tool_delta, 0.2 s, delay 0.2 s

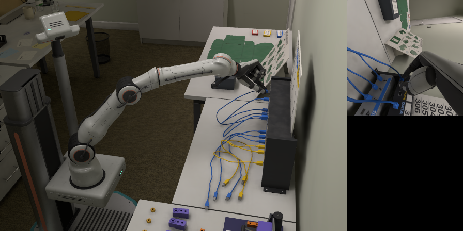R 392 943 1640, 74 65 -17, 26 -5 96, 0, tips 22 51 176, 23 81 178, 9 65 89, -14 61 79, -31 60 72. Base. Camera 1144, -2 55 83, 100 3 0

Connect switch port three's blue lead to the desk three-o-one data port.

R497500506t502519494i503480493m500500500r500500500l501500499 B500500500
